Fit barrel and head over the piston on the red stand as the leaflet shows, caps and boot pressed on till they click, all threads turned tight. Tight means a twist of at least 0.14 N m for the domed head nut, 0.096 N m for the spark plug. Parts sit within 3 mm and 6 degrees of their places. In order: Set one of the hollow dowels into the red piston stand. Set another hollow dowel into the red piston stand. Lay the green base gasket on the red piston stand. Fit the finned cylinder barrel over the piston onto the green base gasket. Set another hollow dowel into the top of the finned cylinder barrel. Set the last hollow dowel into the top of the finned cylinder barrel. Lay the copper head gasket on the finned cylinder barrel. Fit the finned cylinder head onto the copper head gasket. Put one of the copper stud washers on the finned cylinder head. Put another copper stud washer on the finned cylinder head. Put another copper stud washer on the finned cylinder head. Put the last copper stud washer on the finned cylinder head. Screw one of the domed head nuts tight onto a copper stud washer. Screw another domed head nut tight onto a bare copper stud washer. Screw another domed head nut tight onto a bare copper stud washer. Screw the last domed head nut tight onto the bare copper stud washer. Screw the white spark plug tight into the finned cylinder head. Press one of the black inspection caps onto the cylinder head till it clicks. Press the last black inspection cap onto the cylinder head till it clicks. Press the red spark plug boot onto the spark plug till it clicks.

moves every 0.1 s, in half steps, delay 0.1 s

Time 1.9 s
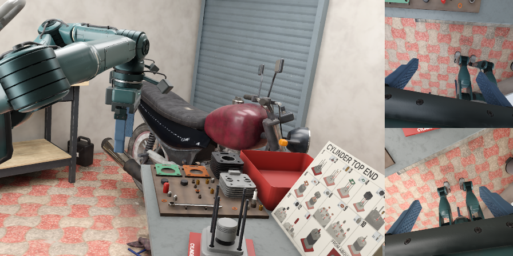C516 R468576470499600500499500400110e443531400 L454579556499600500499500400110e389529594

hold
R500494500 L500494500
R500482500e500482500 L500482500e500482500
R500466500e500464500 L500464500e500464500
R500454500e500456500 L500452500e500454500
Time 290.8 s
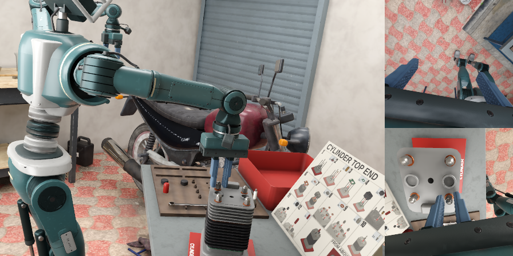C516 R527603488500600499402499480019e455538468 L417561704500600500556500417110e342511698

R500500500500502500481
R500500500500504500500
R500500500500514500500
R497500500500552500500
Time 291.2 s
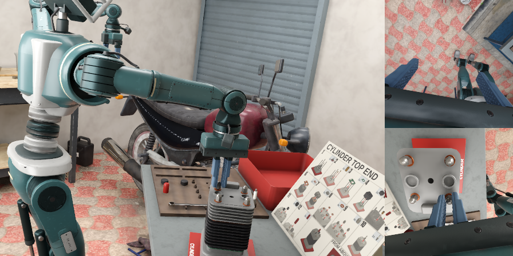C516 R527603488500600499401500485013e455538468 L417561704500600500556500417110e342511698

R496500501500588500500e494496499
R496500501502604499500
R496500501502610499500
R497500502500610500500e497498500
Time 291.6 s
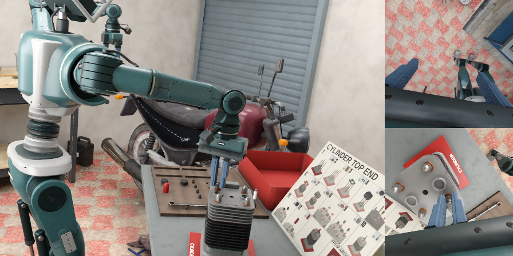C516 R526603488500600500416500555012e454537468 L417561704499600500556500417110e342511698

R497500502500610500500
R498500504500608500500
R498500504500608500500
R498500504500608500500e500498500
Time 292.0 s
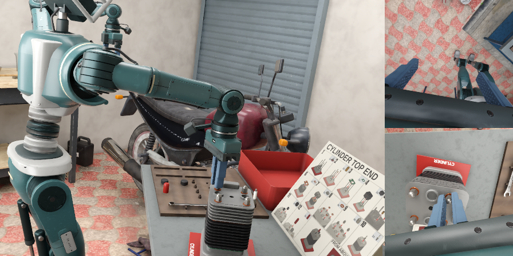C516 R526603488500600500484500599012e454535469 L417561704500600500556500417110e342511698

R500500503500600500500
R500500503500562500500
R500500500500524500500
hold
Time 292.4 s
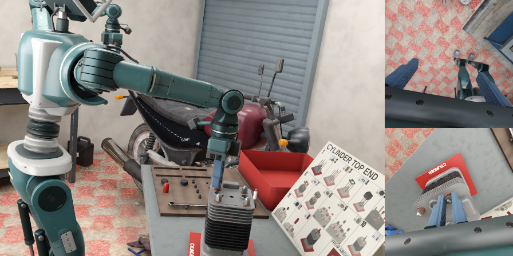C516 R526603489500600500532500595012e454535469 L417561704499600500556500417110e342511698

hold
R499500498500452500510
R498500497500406500507
R499500496500390500500e499508498
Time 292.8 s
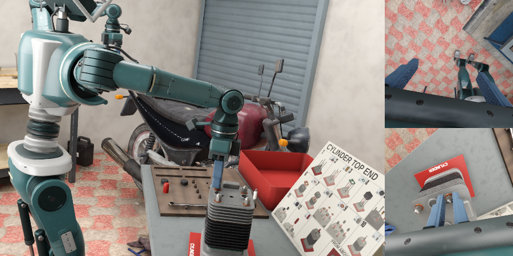C516 R526603489500600500498500600021e454535469 L417561704499600500556500417110e342511698

R502500496500390500500
R503500498500390500500
R503500498498388501500e502508499
R503500498498388501500
